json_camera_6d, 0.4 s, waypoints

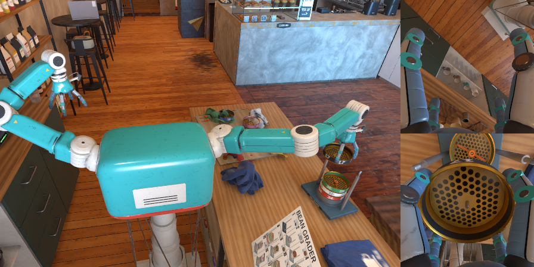R 617 81 1181, -2 81 59, -48 51 -71, 112, tips 0 -63 124, 63 0 124, 0 63 124, -63 0 124. L -596 -127 1195, -2 81 59, 98 -10 16, 126, tips 0 73 123, 73 0 123, 0 -73 123, -73 0 123. Base. Camera 1073, 2 -81 -59
{"right": {"position": [0.617, 0.081, 1.181], "rotation": [0.877, 0.300, -0.376, -0.480, 0.510, -0.713], "gripper": 0.112, "thumb": [0.000, -0.063, 0.124], "index": [0.063, 0.000, 0.124], "middle": [0.000, 0.063, 0.124], "ring": [-0.063, 0.000, 0.124]}, "left": {"position": [-0.596, -0.127, 1.195], "rotation": [-0.184, -0.582, 0.792, 0.983, -0.096, 0.158], "gripper": 0.126, "thumb": [0.000, 0.073, 0.123], "index": [0.073, 0.000, 0.123], "middle": [0.000, -0.073, 0.123], "ring": [-0.073, 0.000, 0.123]}, "base": [0.000, 0.000, 0.000]}

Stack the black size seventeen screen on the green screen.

{"right": {"position": [0.625, 0.107, 1.187], "rotation": [0.898, 0.278, -0.342, -0.440, 0.524, -0.730], "gripper": 0.097, "thumb": [0.000, -0.025, 0.122], "index": [0.004, 0.000, 0.113], "middle": [0.000, 0.004, 0.113], "ring": [-0.004, 0.000, 0.113]}, "left": {"position": [-0.596, -0.127, 1.195], "rotation": [-0.184, -0.582, 0.792, 0.983, -0.096, 0.158], "gripper": 0.126, "thumb": [0.000, 0.073, 0.123], "index": [0.073, 0.000, 0.123], "middle": [0.000, -0.073, 0.123], "ring": [-0.073, 0.000, 0.123]}, "base": [0.000, 0.000, 0.000]}
